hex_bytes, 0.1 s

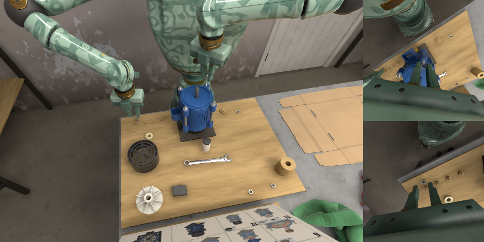R -203 606 477, 1 100 0, 100 -1 -4, 25. L 77 441 505, 1 100 0, 83 -1 -56, 14. Base. Camera 1483, -2 81 59, 100 2 0

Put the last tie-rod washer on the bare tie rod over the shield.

800800800800800800C63802804828800800800FFF800800800
